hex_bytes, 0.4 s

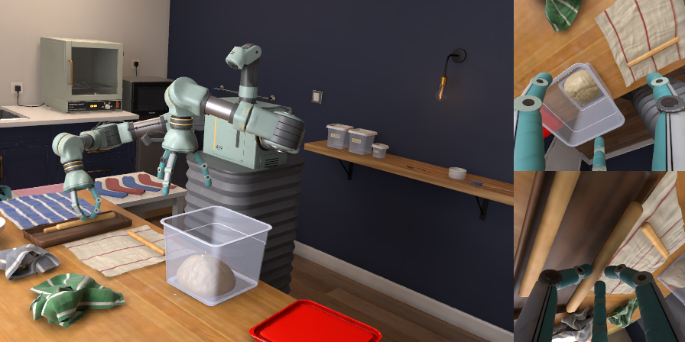R -499 614 1588, 35 89 -29, 68 -46 -57, 20, tips 0 -21 146, 14 9 146, -14 9 145. L -179 405 1359, 0 100 0, -71 0 70, 142, tips 0 82 147, 71 -41 147, -71 -41 147. Base. Camera 1579, 2 25 97, 100 -9 0

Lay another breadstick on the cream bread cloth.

84C8F982782E8ED621F5D8008008008008008008008008008008047FF800800800000800800800800800800800800800800800800
